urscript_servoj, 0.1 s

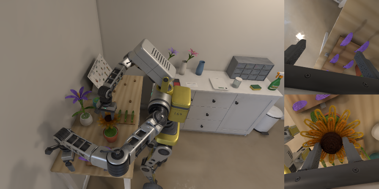R joints 125 -18 -113 73 -46 71 165, 359 157 248, 0 1 -100, 100 4 0, 48. L joints 120 70 -124 89 -80 85 -142, 440 440 202, 0 0 -100, 39 -92 0, 110. Torso joints 469. Base. Camera 25 753 1031, 15 -73 -66, -97 -23 4
servoj([2.1768, -0.3175, -1.9776, 1.2821, -0.8073, 1.2452, 2.8806]) # right
rq_move(144) # right
servoj([2.0964, 1.2184, -2.1626, 1.5458, -1.3966, 1.4858, -2.4770]) # left
rq_move(0) # left
set_torso([0.469])
set_base([0.000, 0.000, 0.0000])

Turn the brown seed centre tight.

servoj([2.1773, -0.3172, -1.9776, 1.2835, -0.8076, 1.2443, 2.8814]) # right
rq_move(116) # right
set_base([0.000, 0.000, -0.0001])
